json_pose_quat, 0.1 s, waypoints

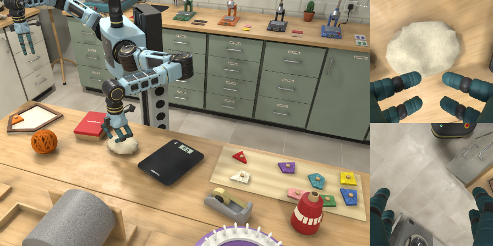R 469 -219 217, 0 0 -100, 0 100 0, 112, tips 19 -66 131, 19 66 131, -19 66 131, -19 -66 131. L 245 535 69, 5 1 -100, -36 93 -1, 23, tips 19 20 109, 19 -19 109, -19 -19 109, -19 19 109. Base. Camera 452 1524 851, -37 -73 -58, -89 45 0
{"right": {"position": [0.469, -0.219, 0.217], "rotation": [0.001, 0.000, -1.000, 0.000], "gripper": 0.112, "thumb": [0.019, -0.066, 0.131], "index": [0.019, 0.066, 0.131], "middle": [-0.019, 0.066, 0.131], "ring": [-0.019, -0.066, 0.131]}, "left": {"position": [0.245, 0.535, 0.069], "rotation": [0.027, -0.182, 0.983, -0.001], "gripper": 0.023, "thumb": [0.019, 0.020, 0.109], "index": [0.019, -0.019, 0.109], "middle": [-0.019, -0.019, 0.109], "ring": [-0.019, 0.019, 0.109]}, "base": [0.000, 0.000, 0.000]}

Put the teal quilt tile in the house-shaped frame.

{"right": {"rotation": [0.001, 0.000, -1.000, 0.001]}, "left": {"position": [0.165, 0.622, 0.067], "rotation": [0.024, -0.183, 0.983, 0.004], "thumb": [0.019, 0.021, 0.109], "index": [0.019, -0.019, 0.110]}, "base": [0.001, -0.001, 0.000]}
